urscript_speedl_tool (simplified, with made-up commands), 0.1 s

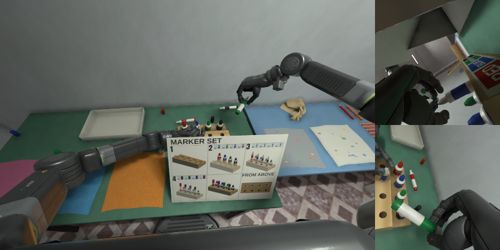R 256 446 488, 0 100 0, -83 0 56, 14, tips 14 29 125, 24 58 125, 6 57 125, -10 43 56, -22 42 51. L 50 554 411, 65 5 75, -76 4 65, 30, tips 15 -24 125, 23 -70 125, 6 -69 125, -10 -40 66, -22 -39 59. Base. Head -4 52. Camera 679, 0 79 61, 100 0 0

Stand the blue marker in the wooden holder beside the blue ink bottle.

right: speedl(in_tool([0.000, 0.000, 0.000, 0.00, 0.00, 0.00]), a=5)
right: rq_move(255)
right: set_thumb([0.000, 0.000, 0.000])
right: set_index([0.000, 0.000, 0.000])
right: set_middle([0.000, 0.000, 0.000])
right: set_ring([0.000, 0.000, 0.000])
right: set_little([0.000, 0.000, 0.000])
left: speedl(in_tool([-0.088, 0.000, -0.015, 0.00, 0.00, 0.00]), a=5)
left: rq_move(170)
left: set_thumb([0.000, 0.000, 0.000])
left: set_index([0.000, 0.000, 0.000])
left: set_middle([0.000, 0.000, 0.000])
left: set_ring([0.000, 0.000, 0.000])
left: set_little([0.000, 0.000, 0.000])
set_base([0.000, 0.000, 0.00])
set_head([0.00, 0.00])
